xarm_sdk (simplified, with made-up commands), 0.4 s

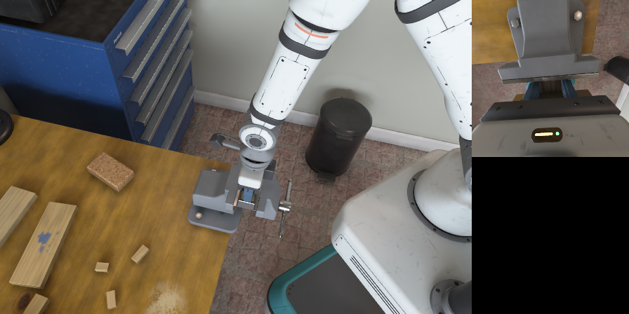R 344 273 94, 0 1 -100, 70 -71 -1, 40. Camera 10 557 823, 48 -34 -81, -52 -85 5
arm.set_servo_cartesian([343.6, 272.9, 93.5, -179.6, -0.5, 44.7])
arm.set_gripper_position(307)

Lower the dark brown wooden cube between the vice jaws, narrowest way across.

arm.set_servo_cartesian([343.2, 273.3, 84.2, -179.6, -0.6, 44.8])
arm.set_gripper_position(5)
